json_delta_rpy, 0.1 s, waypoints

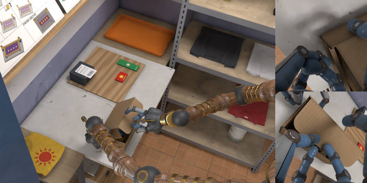R 689 -142 175, 79 0 -61, 0 -100 0, 17, tips 0 -16 176, 72 0 179, 1 21 178, -27 3 181. L 834 -31 43, 5 -28 -96, 39 -88 28, 87, tips 0 85 179, -15 0 152, 0 -22 179, 25 0 113. Base. Camera 381 784 1555, 21 -62 -76, -92 -40 7

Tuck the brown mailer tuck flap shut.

{"right": {"position": {"x": 11.2, "y": 1.4, "z": -21.5}, "rotation": {"roll": 0.0, "pitch": 3.6, "yaw": 0.2}, "grip": 0.15, "thumb": {"thumb_x": 0.0, "thumb_y": -7.0, "thumb_z": 3.1}, "index": {"index_x": 0.4, "index_y": 0.0, "index_z": -0.1}, "middle": {"middle_x": -4.6, "middle_y": 6.3, "middle_z": 3.4}, "ring": {"ring_x": 1.7, "ring_y": -2.2, "ring_z": -1.0}}, "left": {"position": {"x": 0.3, "y": -0.1, "z": -1.0}, "rotation": {"roll": -0.1, "pitch": 0.0, "yaw": -0.2}, "grip": 0.46, "thumb": {"thumb_x": 0.0, "thumb_y": 2.3, "thumb_z": -0.9}, "index": {"index_x": -2.7, "index_y": 0.0, "index_z": -2.4}, "middle": {"middle_x": 0.0, "middle_y": 0.1, "middle_z": 0.0}, "ring": {"ring_x": 1.1, "ring_y": 0.0, "ring_z": 1.4}}, "base": {"forward": 0.4, "left": -0.3, "turn_left": 0.0}}
